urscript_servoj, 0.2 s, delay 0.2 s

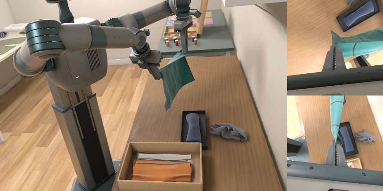R joints 117 12 -107 112 120 -41 -16, 442 156 360, -12 49 -86, 97 24 0, 2. L joints 128 87 -106 131 106 -104 60, 371 452 362, 1 -1 -100, 24 -97 1, 3. Torso joints 785. Base. Camera 1210 -609 895, -65 57 -50, 71 70 -13
servoj([2.0419, 0.2015, -1.8691, 1.9569, 2.0867, -0.7206, -0.2714]) # right
rq_move(251) # right
servoj([2.2390, 1.5143, -1.8551, 2.2935, 1.8561, -1.8186, 1.0519]) # left
rq_move(248) # left
set_torso([0.785])
set_base([0.000, 0.000, 0.0000])

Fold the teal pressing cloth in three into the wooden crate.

servoj([2.0482, 0.2017, -1.8702, 1.9656, 2.0830, -0.7153, -0.2620]) # right
rq_move(255) # right
servoj([2.2428, 1.5226, -1.8523, 2.2999, 1.8537, -1.8320, 1.0456]) # left
rq_move(255) # left
set_base([-0.035, 0.021, 0.1311])
